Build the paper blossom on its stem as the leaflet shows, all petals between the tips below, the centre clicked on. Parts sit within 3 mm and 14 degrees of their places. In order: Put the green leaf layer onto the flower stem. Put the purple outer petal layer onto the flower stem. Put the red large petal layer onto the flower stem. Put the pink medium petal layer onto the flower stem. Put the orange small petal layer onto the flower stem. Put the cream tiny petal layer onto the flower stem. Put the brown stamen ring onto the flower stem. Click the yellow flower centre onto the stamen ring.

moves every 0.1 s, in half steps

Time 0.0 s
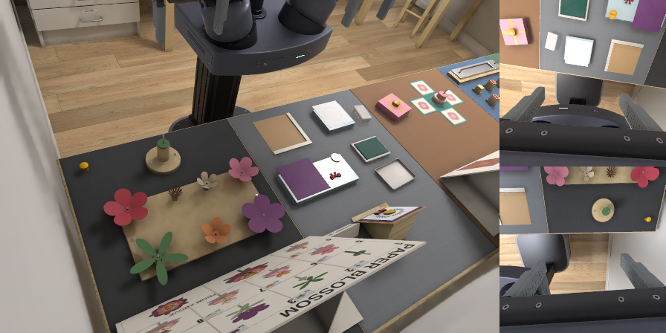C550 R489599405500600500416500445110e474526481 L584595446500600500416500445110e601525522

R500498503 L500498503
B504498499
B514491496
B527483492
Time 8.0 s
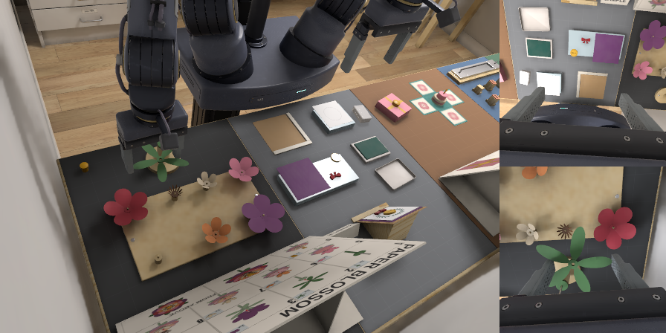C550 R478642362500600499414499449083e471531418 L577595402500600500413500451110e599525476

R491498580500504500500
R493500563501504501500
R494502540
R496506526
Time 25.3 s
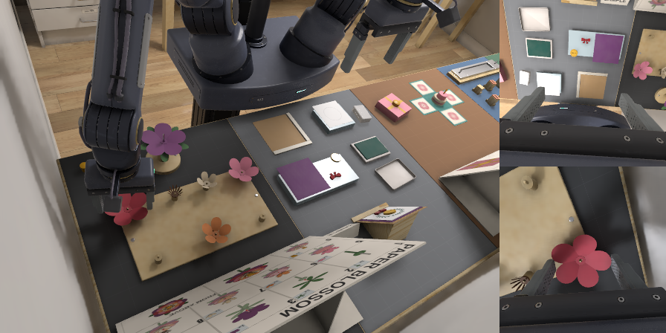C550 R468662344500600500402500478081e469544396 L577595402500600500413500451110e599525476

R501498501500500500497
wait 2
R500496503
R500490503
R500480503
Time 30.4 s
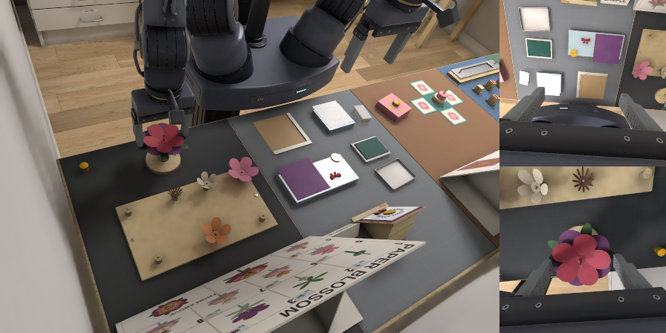C550 R480648382498600503412500453089e470528428 L577595402500600500413500451110e599525476

R517460502500504500500
R541462496499510499500
R570478493497518500500
R594492490499526499497
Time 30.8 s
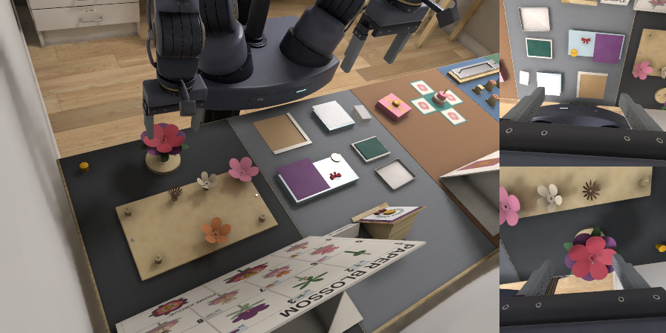C550 R488642381499600502409499459086e471527432 L577595402500600500413500451110e599525476

R608498489499532499500
R611502489499534499497
R611510489499536499500
R606522489499534499497
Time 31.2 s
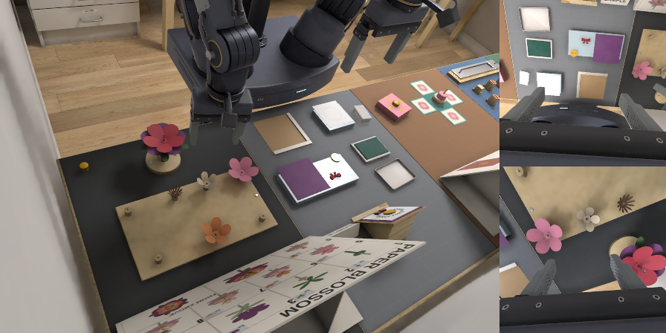C550 R510643379499600502402499482080e474529420 L577595402500600500413500451110e599525476

R593536491497530497500
R572546494497524497500
R545552497499518499500
R523546499499510499500
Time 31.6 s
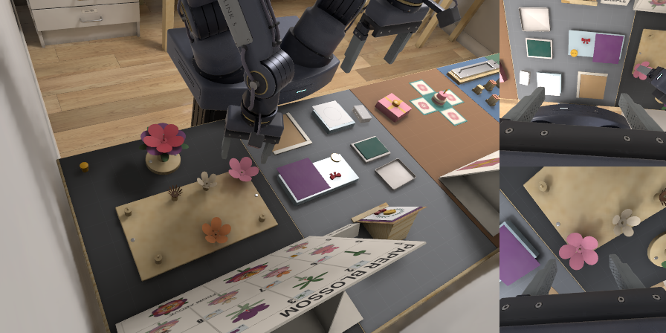C550 R526652377500600501400500500077e484533406 L578595402500600500413500451110e599525476

R507532501
R500518503
hold
hold
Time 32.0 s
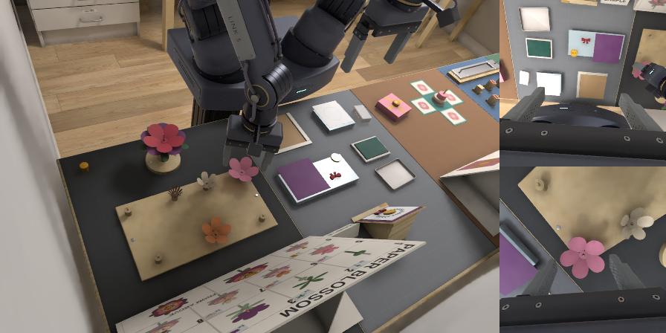C550 R527657377500600500400500501077e487535402 L577595402500600500413500451110e599525476

hold
R501500501
R501506501
R501512501
R500514500
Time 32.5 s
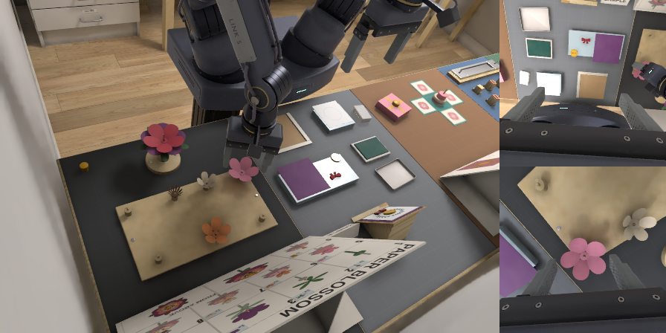C550 R527658377500600500400500502077e488536401 L577595402500600500413500451110e599525476

R500512500
R500508500
R500504503
hold
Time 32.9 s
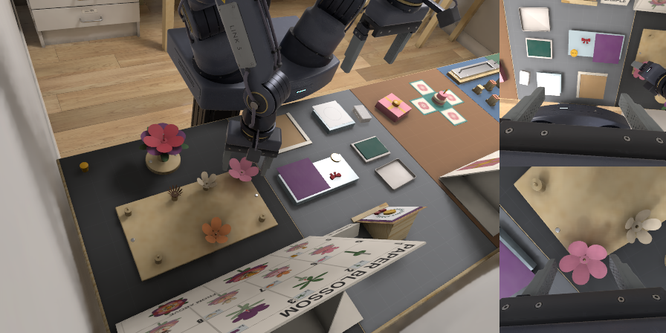C550 R527660377500600500400500501077e489537399 L577595402500600500413500451110e599525476

hold
R500498503500500500497
R500498503500500500496
hold
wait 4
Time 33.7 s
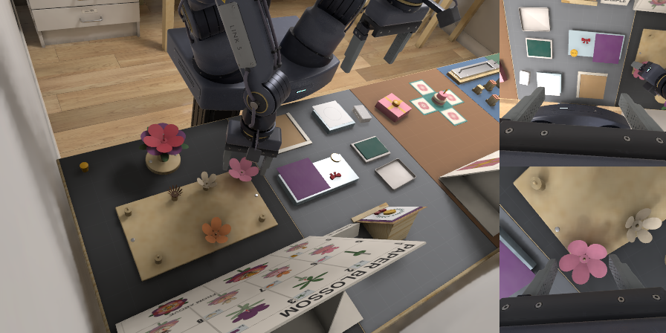C550 R527660377500600500400500501073e489537399 L577595402500600500413500451110e599525476

R500498500500500500497
hold
R500498503500500500497
R500500503
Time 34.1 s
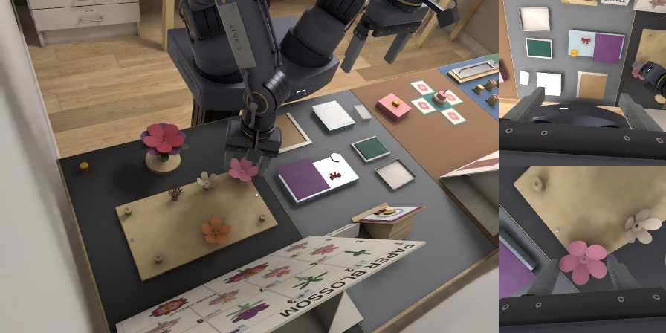C550 R527660377500600500400500501069e489537399 L577595402500600500413500451110e599525476

hold
R500498503
R500492503
R500482503
R499468501500498500500
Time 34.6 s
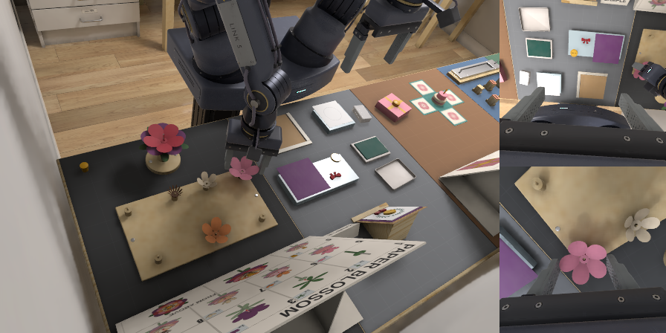C550 R527660377500600500400500501068e488536400 L577595402500600500413500451110e599525476

R499454501500496500500
R490440502500490500500
R476432506500484500500
R450436509500478500500
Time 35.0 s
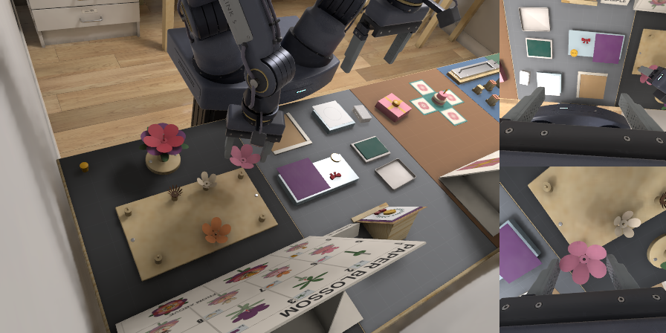C550 R525648377500600500400500495068e481532410 L577595402500600500413500451110e599525476

R426446512499472501500
R410462514499470501500
R403478516501468501500
R400490516501468501500
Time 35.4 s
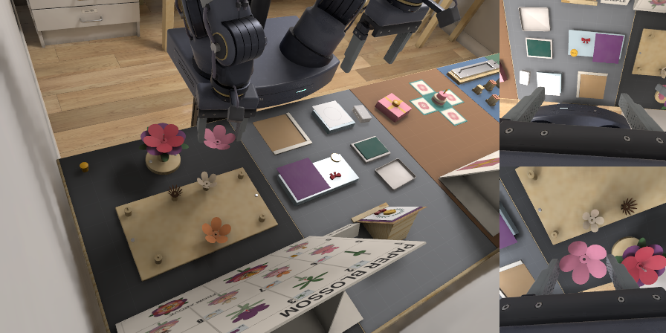C550 R507639379500600500404500474068e472528426 L577595402500600500413500451110e599525476

R402496517500470500500
R406498516500472500500
R419498514499478501500
R433502510500484503500
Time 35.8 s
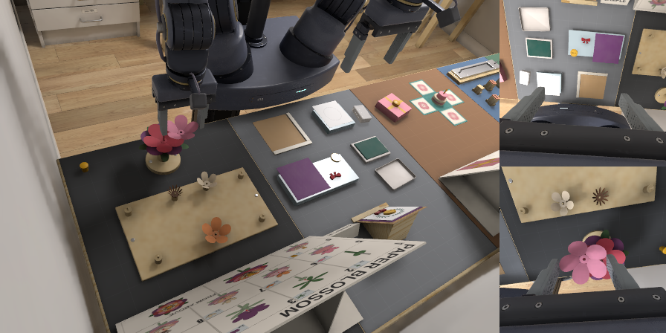C550 R488639382501600500410501456068e470526436 L577595402500600500413500451110e599525476

R450506509500488503500
R471512506
R489512504500498500500
R497508503
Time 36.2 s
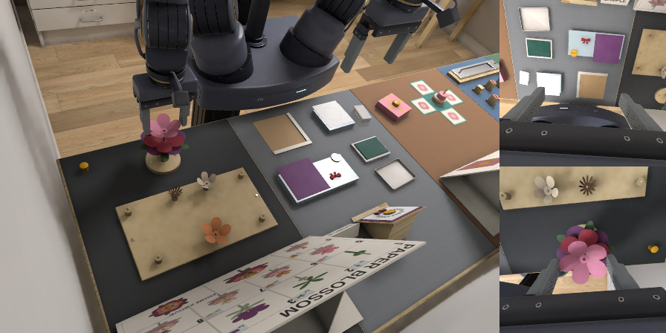C550 R481641383500600500413500451068e471526436 L577595402500600500413500451110e599525476

hold
hold
hold
R501500501503500503500
R503502500504500504500
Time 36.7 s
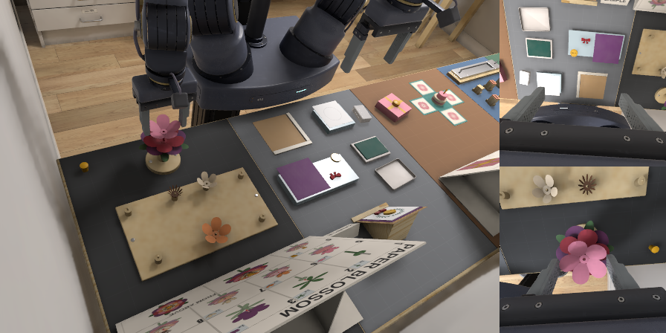C550 R481642383500600501413500451068e471526435 L577595402500600500413500451110e599525476

R503504500
R501506501
R500506503
R500506503
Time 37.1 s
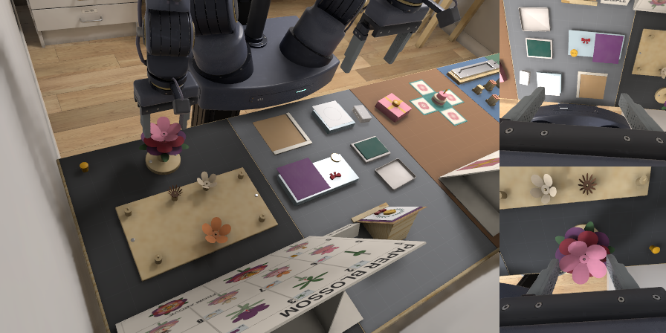C550 R481643383498600503413500451068e471527433 L577595402500600500413500451110e599525476

R500506503
R500510503
R500514503
R500516503
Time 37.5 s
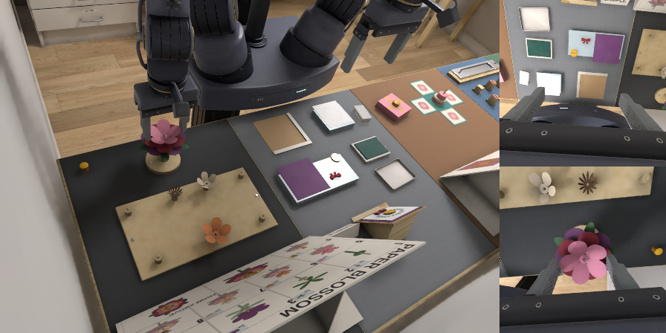C550 R481645383498600503413500451068e471527431 L577595402500600500413500451110e599525476

R500512503
R500508503
R500504503
hold
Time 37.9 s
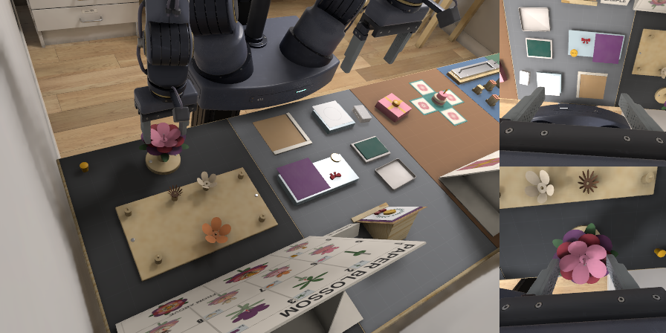C550 R481648383498600503413500451068e471528429 L577595402500600500413500451110e599525476

hold
hold
R500498503500502500509
hold
R500498503500500500500
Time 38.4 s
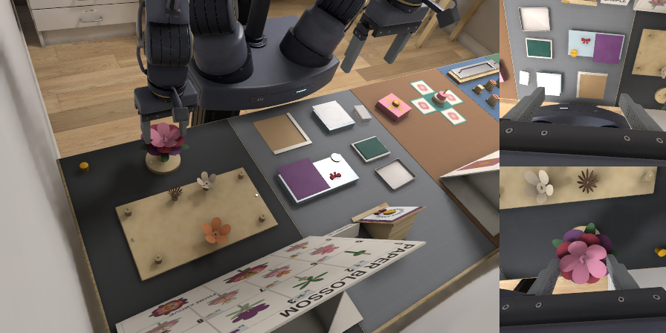C550 R481648383498600503412500452068e471528429 L577595402500600500413500451110e599525476

hold
hold
hold
R501494501
R501486501
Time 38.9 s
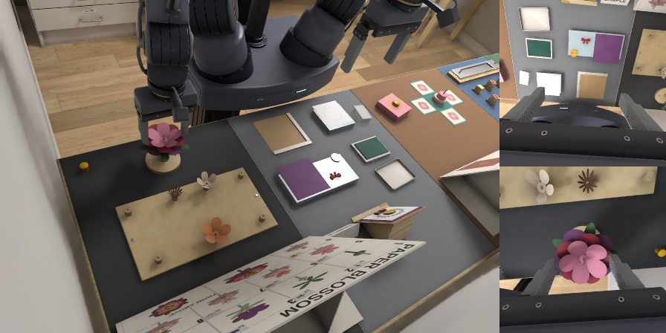C550 R481648383498600503413500451077e471527429 L577595402500600500413500451110e599525476

R504476496500498500497
R512470484500496500500
R526474464500492500500
R541484445499486499500
